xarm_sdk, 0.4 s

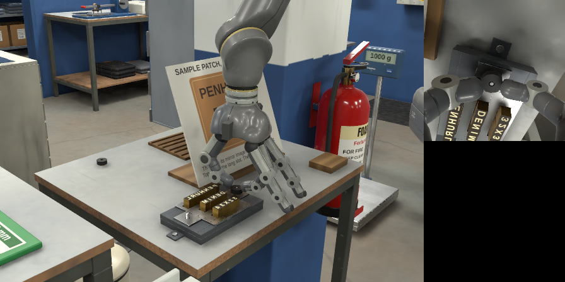R 464 -65 38, 0 0 -100, -94 35 0, 17, tips 0 -24 158, 30 116 164, 0 17 160, -30 112 168. Base. Camera 418 760 446, 11 -93 -35, -99 -12 1
arm.set_servo_cartesian([463.7, -64.6, 37.5, -179.9, 0.2, -110.8])
arm.set_gripper_position(94)
arm.move_thumb(0.0, -23.6, 158.1)
arm.move_index(30.3, 116.5, 163.9)
arm.move_middle(0.0, 16.5, 160.2)
arm.move_ring(-30.3, 111.6, 167.7)
base.move(0.0, 0.0, 0.0)

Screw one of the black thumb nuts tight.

arm.set_servo_cartesian([463.9, -64.7, 32.7, -179.9, 0.2, -111.3])
arm.set_gripper_position(12)
arm.move_thumb(0.0, -9.9, 151.0)
arm.move_index(30.3, 103.4, 172.7)
arm.move_middle(0.0, -3.6, 148.2)
arm.move_ring(-30.3, 108.6, 169.7)
base.move(0.2, 0.0, 0.0)
